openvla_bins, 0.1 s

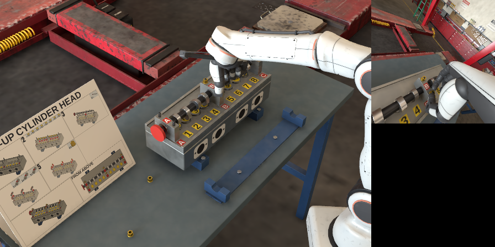R 108 -109 1563, 1 73 69, 18 -68 71, 3, tips 25 48 154, 26 81 157, 9 63 98, -14 59 87, -31 57 79. Base. Camera 1178, 0 -73 -68

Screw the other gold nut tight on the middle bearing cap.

128 128 128 128 128 128 16 125 129 128 131 127 128 128 128 128 128 128 128 128 128 128 128 128 128
